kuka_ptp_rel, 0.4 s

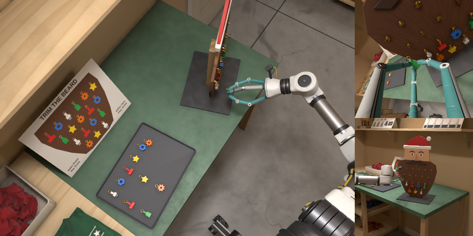R joints -13 54 15 82 -61 58 -97, 540 -443 186, 67 61 -43, -12 -48 -87, 14, tips 0 -12 198, 16 8 200, -9 5 198. Torso joints 500. Base. Camera 195 87 1415, 31 -23 -93, -66 -75 -3

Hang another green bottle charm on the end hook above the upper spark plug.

PTP_REL {A1 1.32, A2 -1.29, A3 0.03, A4 -0.72, A5 0.26, A6 -0.80, A7 -1.99}
GRIP(0.0)
